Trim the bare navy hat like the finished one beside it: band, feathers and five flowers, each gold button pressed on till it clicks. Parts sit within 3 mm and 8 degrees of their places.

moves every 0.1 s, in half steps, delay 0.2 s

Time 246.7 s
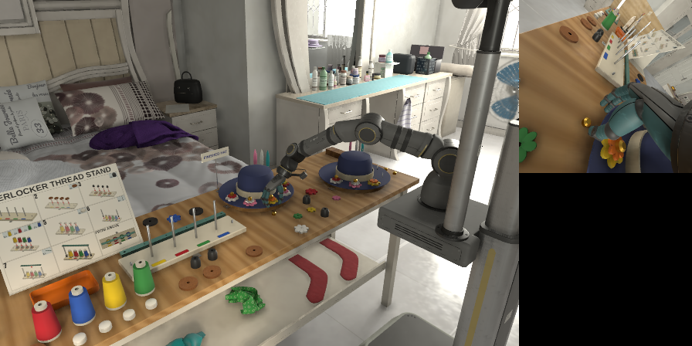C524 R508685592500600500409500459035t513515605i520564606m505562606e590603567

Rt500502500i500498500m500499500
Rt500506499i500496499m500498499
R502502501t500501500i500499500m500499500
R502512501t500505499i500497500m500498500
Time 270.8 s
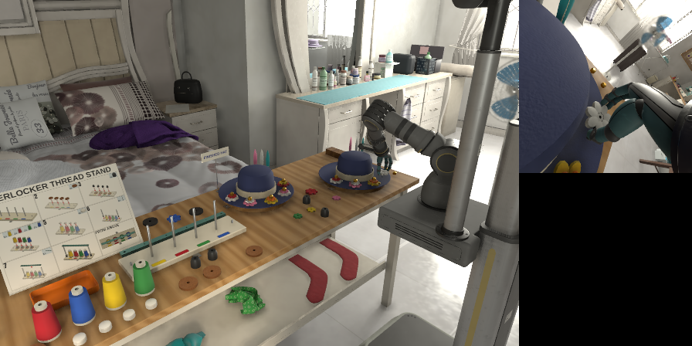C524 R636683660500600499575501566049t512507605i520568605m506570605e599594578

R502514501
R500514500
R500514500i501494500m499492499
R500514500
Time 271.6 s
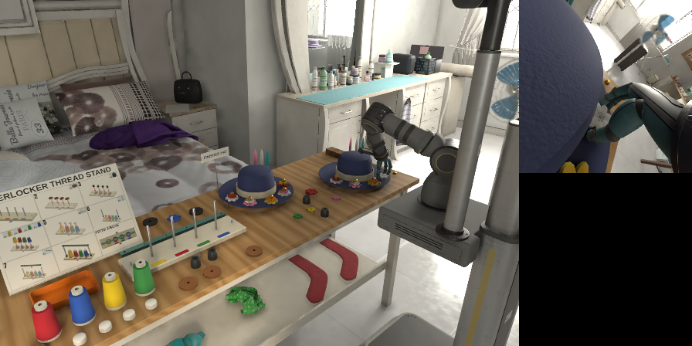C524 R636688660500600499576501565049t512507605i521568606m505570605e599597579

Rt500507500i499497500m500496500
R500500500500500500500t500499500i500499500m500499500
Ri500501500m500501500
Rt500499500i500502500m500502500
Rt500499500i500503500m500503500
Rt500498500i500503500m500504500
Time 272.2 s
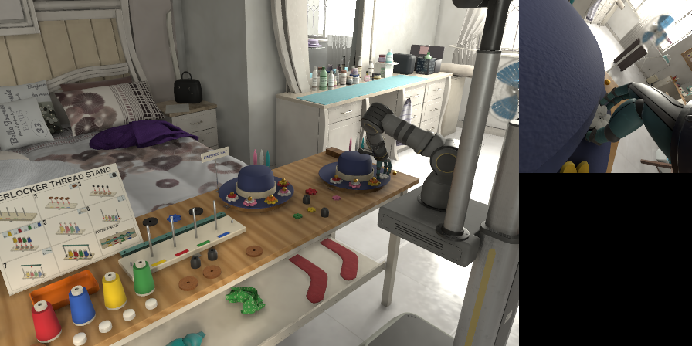C524 R636688660500600500576500566052t512505605i521569606m505571605e599597579

Rt500496500i500504500m500505500
Rt500498500m500505500
Rm500504500
Rm500503500
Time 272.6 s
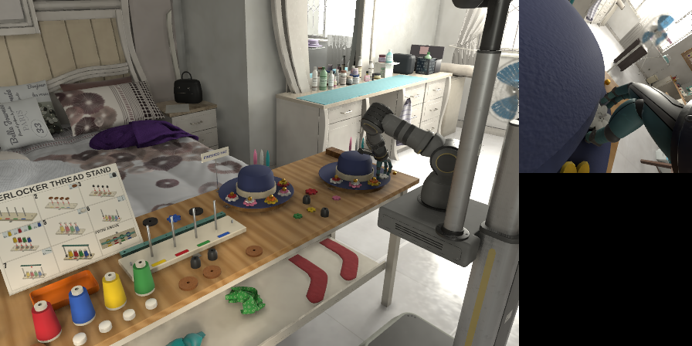C524 R636688660500600500576500566059t512503605i521573606m505575605e599597579

hold
R502498501
R502496501
Rm500499500
R502494501i500502500m500498500
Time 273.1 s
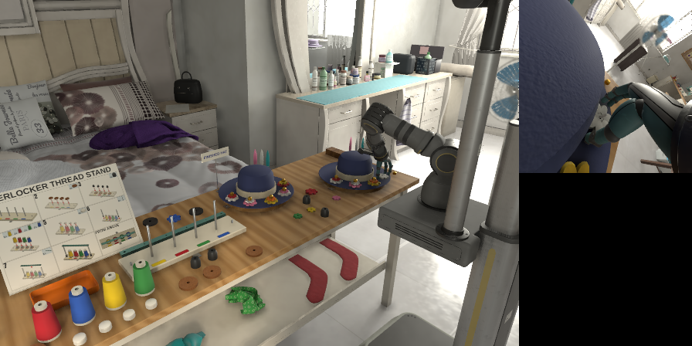C524 R636688660500600500576500566061t512503605i521574606m505579605e599597579

R500490500i499502500
R500482500
R500472500
R500464500
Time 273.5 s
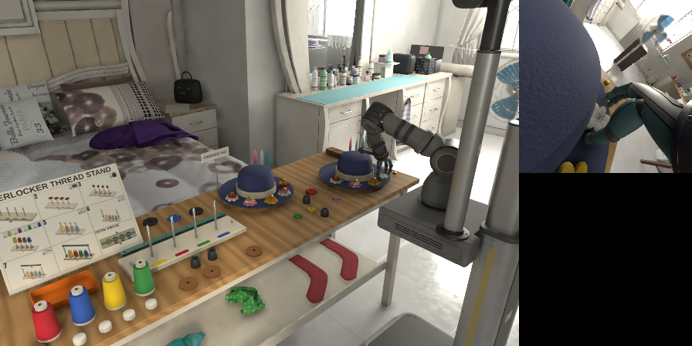C524 R636686660500600500576500566061t512502605i520576606m505577605e599596579

R500458500
R500464500
hold
hold
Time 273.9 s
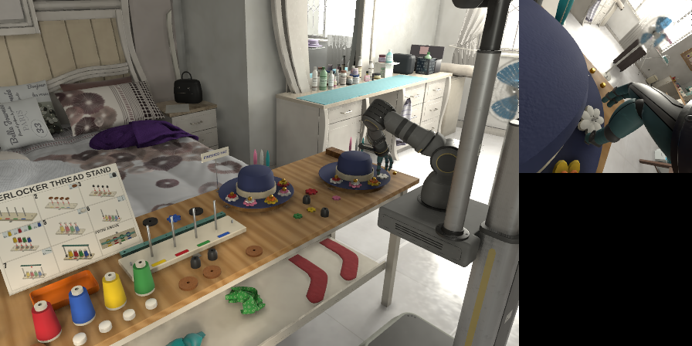C524 R636681660500600500576500566061t512502605i520576606m505577605e599593577

hold
hold
R492484491500496500500t500502500i500499500m500497500
R479468479500492500500t500504500i500497500m500495500
R460452459500484500500
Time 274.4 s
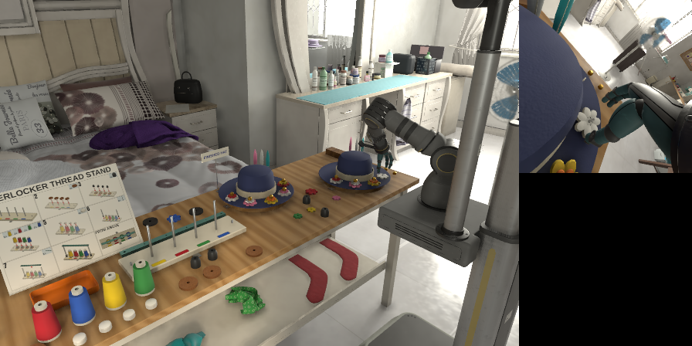C524 R636679660500600500575500566061t512503605i520576606m505576605e600592576

R441446439500478500500t500504500i500497500m500496500
R425446423500472500500i500497500
R413448415500468500500t500503500i500499500
R403462413500466500500t500501500
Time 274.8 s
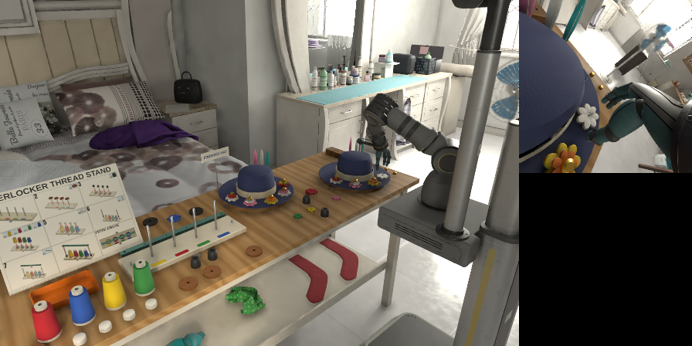C524 R630672654500600500570500572053t512507605i520573606m505571605e599584566

R397478413498464499500t500502500i500499500m500498500
R389500419498464499500t501507499i500496499m500496499
R385516424498462499500t500501500i500501500m501500500
R378526432500462500500t500498500i500500499
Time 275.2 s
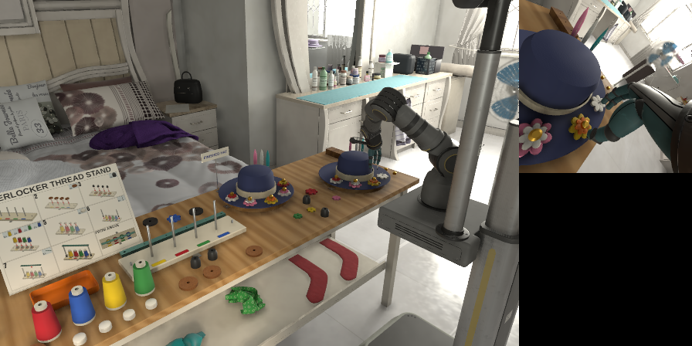C524 R615667640500600500556500583049t513509605i520571606m505570605e598578549

R376532440500462500500i500501500
R372532447500464500500m500501500
R374536452500464500500
R389548460500470500500
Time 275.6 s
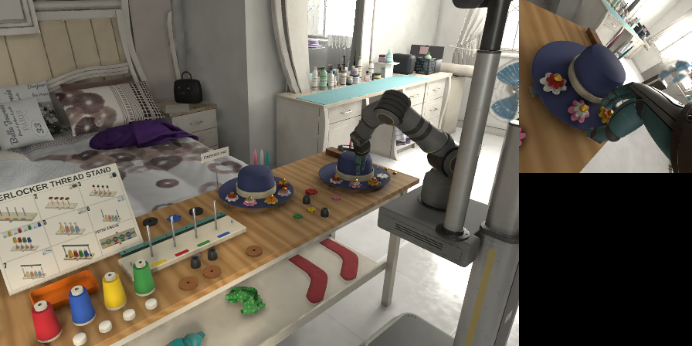C524 R596670630500600500538500593049t513509605i520571605m506570605e597580539

R411560471499476502500
R441564482499484502500
R467558490
R487540496
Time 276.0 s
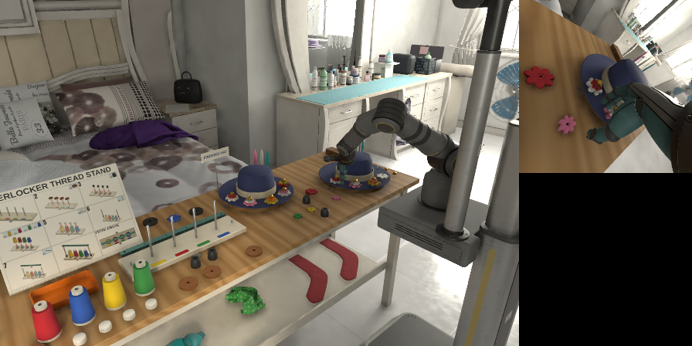C524 R579678623501600500523499597049t513508605i520571605m506570605e593585537

hold
hold
hold
hold
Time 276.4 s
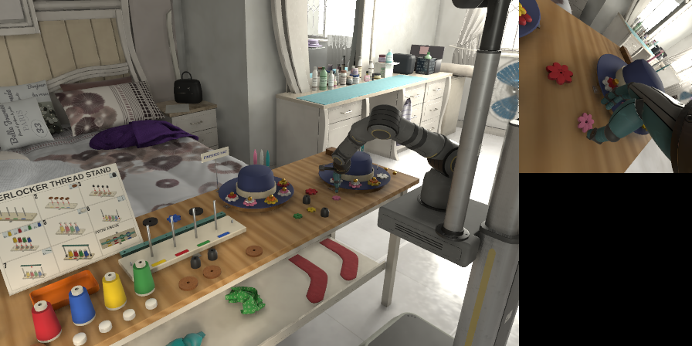C524 R576684622500600500520500598049t513508605i520571605m506570605e591588537

hold
hold
R501498502
R503498503
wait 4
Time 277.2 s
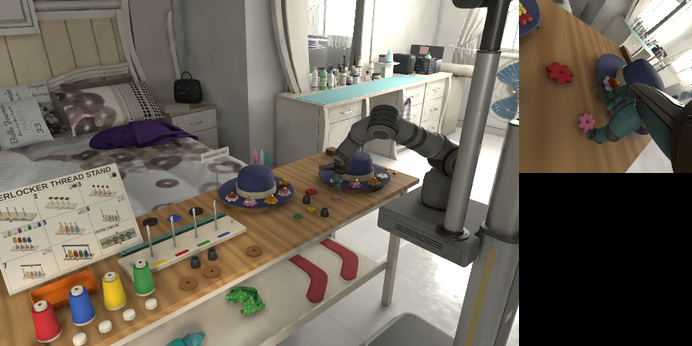C524 R576684623500600500520500598049t513508605i520571605m506570605e591588538

R500514500500498500500
R500530500
R499548502
R501554502500498500500
R502550501
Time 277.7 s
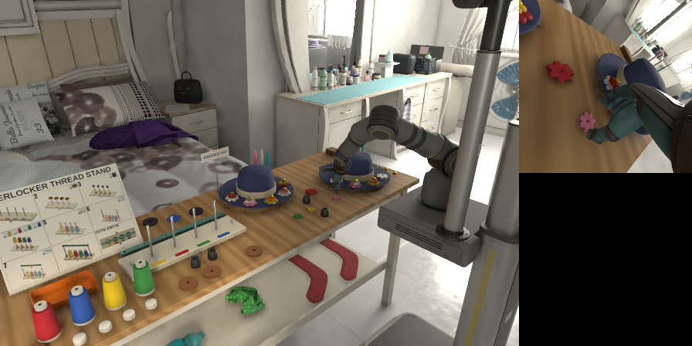C524 R576688623500600501519499598049t513508605i520571605m506570605e590590538

R502540501
R502526501
hold
hold
